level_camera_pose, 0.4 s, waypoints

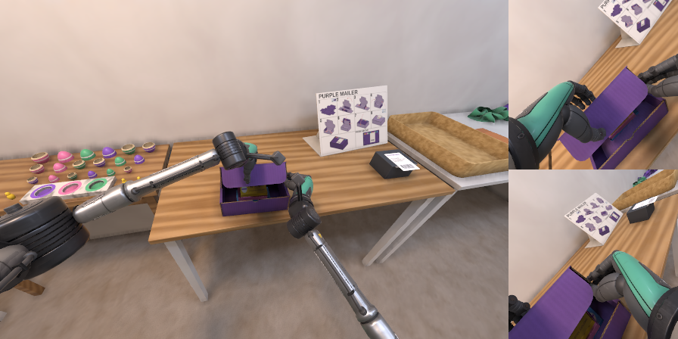R 111 435 468, -48 34 81, 86 -2 51, 1, tips 15 36 124, 21 52 126, 4 52 124, -12 57 121, -28 50 109. L -13 392 452, 3 98 19, -18 20 -96, 58, tips 14 -8 124, 21 -81 125, 4 -81 125, -13 -78 121, -28 -80 109. Base. Head 0 35. Camera 560, 0 65 76, 100 0 0
R528609367452534581586498551001t500500500i500500500m500500500r500500500l500500500 L497598363503598519482520404058t500500500i500500500m500500500r500500500l500500500 B500500500 E500500

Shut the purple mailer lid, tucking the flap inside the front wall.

R528607367452535580586499552009t500495500i499509501m500506501r500506500l500505500 L497599364503598521482521404043t501491500i500502500r500501500l500501500 B501500500 E501501
